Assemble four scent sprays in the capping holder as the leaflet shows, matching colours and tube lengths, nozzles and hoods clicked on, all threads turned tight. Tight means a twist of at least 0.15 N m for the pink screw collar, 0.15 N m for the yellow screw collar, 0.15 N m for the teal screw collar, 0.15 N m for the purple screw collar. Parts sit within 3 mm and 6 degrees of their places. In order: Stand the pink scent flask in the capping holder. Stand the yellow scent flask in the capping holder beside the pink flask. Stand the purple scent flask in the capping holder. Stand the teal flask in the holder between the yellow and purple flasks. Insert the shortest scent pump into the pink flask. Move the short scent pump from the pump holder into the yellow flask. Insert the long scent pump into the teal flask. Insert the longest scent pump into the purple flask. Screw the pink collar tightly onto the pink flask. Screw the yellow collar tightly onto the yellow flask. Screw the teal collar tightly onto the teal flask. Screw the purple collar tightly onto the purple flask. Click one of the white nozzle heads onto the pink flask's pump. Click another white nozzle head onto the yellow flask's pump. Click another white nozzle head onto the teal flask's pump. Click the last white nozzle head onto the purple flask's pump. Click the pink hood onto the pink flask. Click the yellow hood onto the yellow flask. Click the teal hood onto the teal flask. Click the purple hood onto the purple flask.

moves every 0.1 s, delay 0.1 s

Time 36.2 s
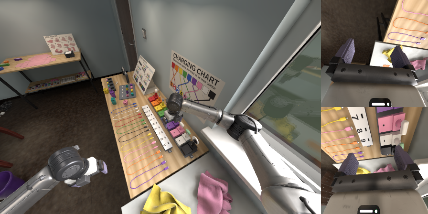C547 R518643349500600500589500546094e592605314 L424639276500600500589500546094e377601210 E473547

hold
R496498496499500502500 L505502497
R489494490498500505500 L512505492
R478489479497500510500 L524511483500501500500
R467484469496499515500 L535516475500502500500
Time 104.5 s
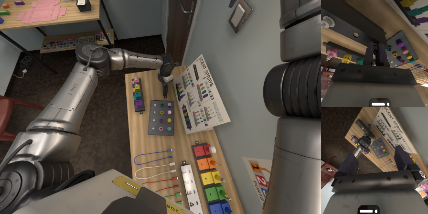C569 R538543351500597524591510459094e560537271 L507656354500600500554500416011e437578326 E524569

L498456500
L495458498
L478471493
L460486488
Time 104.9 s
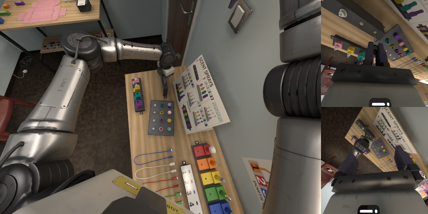C569 R538544351500597524591510459094e561537271 L506640354501600501554500416011e433569326 E524569

L449497484e449489494
L448501483
L449502483
L449502484
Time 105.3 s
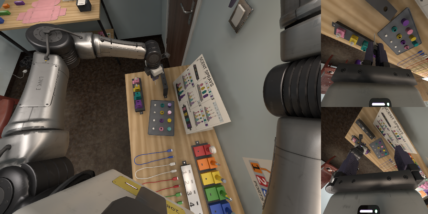C569 R538543351500597524591510459094e560537271 L488636348501600501554500416011e414563324 E524569

L448503484
L450506484
L459513487
L471519490
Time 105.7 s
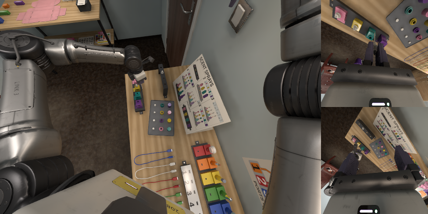C569 R538543351500597524591510459094e560537271 L469637343501600501554500416011e393564317 E524569

L485519495e493505496
L495514499
L500508501
hold
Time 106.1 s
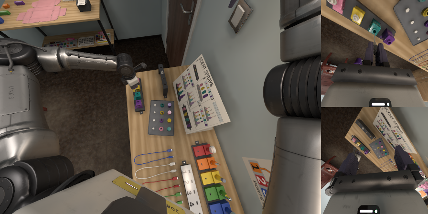C569 R538543350500597524591510459094e560537271 L459644339500600500554500416011e387566315 E524569

hold
hold
hold
L500507500
L500514499
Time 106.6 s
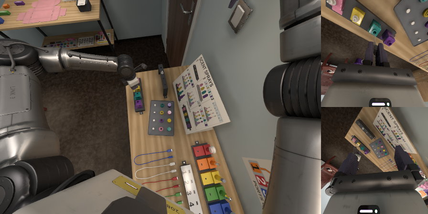C569 R538543351500597524591510459094e560537271 L459645339500600500554500416011e388567315 E524569

L500523499
L500527499
L500527500
L500524500
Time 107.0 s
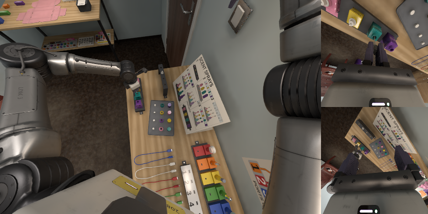C569 R538543351500597524591510459094e560537271 L459655339500600500554500416011e389571316 E524569

L500519500
L499515500
L500512500
L500510500
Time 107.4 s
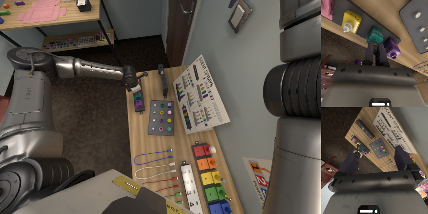C569 R538543351500597524591510459094e560537271 L459662339500600500554500416011e391575316 E524569

L500507500e504500502
hold
hold
hold
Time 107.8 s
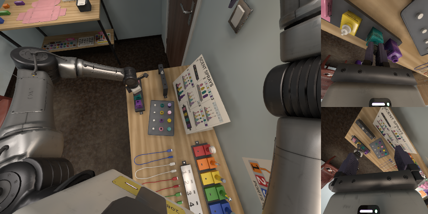C569 R538543351500597524591510459094e560537271 L459665339500600500554500416011e393576317 E524569

L500500500500500500514
hold
hold
hold
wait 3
